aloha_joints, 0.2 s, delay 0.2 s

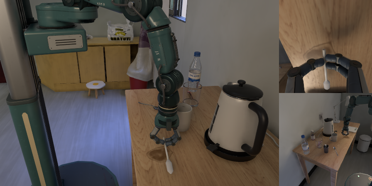R joints 51 2 85 77 -1 17 -35, 349 -381 32, 0 0 -100, 95 -30 0, 1, tips 0 -9 108, 10 6 109, -10 6 109. Torso joints 823. Camera 76 -887 496, 30 85 -43, 94 -33 0
[0.892, 0.038, 1.491, 1.348, -0.013, 0.303, -0.614, 0.01, 0.000, -0.009, 0.108, 0.010, 0.006, 0.109, -0.010, 0.006, 0.109, 0.823]

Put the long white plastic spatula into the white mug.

[0.909, 0.021, 1.454, 1.407, 0.116, 0.261, -0.713, 0.00, 0.000, -0.004, 0.106, 0.010, 0.003, 0.107, -0.010, 0.003, 0.107, 0.823]
